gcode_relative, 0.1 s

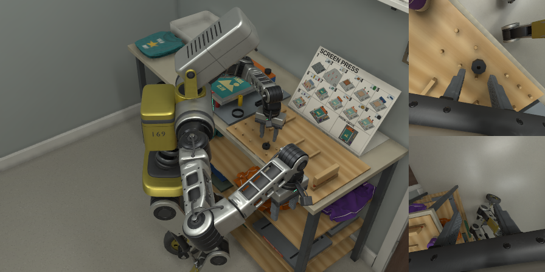R 298 -389 1056, 0 0 -100, -83 -56 0, 60. L 346 131 875, 0 0 -100, -88 48 0, 42. Base. Camera 52 -1179 2051, 2 75 -66, 100 -3 -1

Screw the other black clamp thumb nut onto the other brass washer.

T2 G91 G1 X-0.5 Y0.2 Z-0.6
